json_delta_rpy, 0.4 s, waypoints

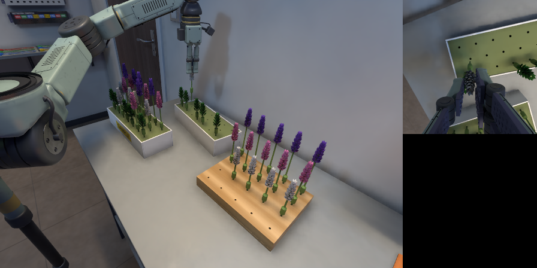R 752 196 231, 0 0 -100, -33 -95 0, 14. Base. Camera 297 -447 461, 51 64 -56, 79 -61 2

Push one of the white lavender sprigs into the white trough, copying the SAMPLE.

{"arm": {"position": {"x": 0.8, "y": -1.6, "z": -21.0}, "rotation": {"roll": -0.1, "pitch": 0.0, "yaw": 0.0}, "grip": 0.09}}
